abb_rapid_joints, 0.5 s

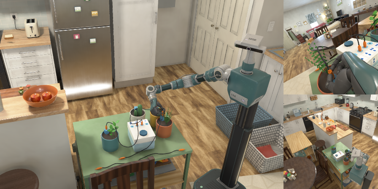R joints 0 55 7 68 123 -88 -30, 407 -380 167, -29 81 -52, 93 36 5, 2, tips 17 34 107, 18 57 108, 7 45 63, -10 43 56, -22 42 51. Torso joints 844. Base. Camera 1555 805 1374, -52 -66 -54, -79 61 2
MoveAbsJ [-0.1,55.1,6.5,68.2,122.6,-87.6,-29.6], vmax, fine, tool0;
g_MoveTo 1.6;
Set_thumb [17.1,34.4,106.9];
Set_index [18.4,57.2,107.9];
Set_middle [6.6,45.0,62.5];
Set_ring [-9.8,42.9,55.8];
Set_little [-21.8,42.0,50.8];
Set_torso [843.6];
Set_base [0.0,0.0,0.0];

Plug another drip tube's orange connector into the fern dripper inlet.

MoveAbsJ [0.7,54.4,5.7,66.5,121.7,-87.8,-31.0], vmax, fine, tool0;
g_MoveTo 0.0;
Set_thumb [19.7,51.4,96.9];
Set_index [22.1,41.7,98.4];
Set_middle [6.7,45.0,62.6];
Set_ring [-10.5,43.4,55.0];
Set_little [-22.1,42.0,50.9];
Set_base [0.1,0.1,0.0];
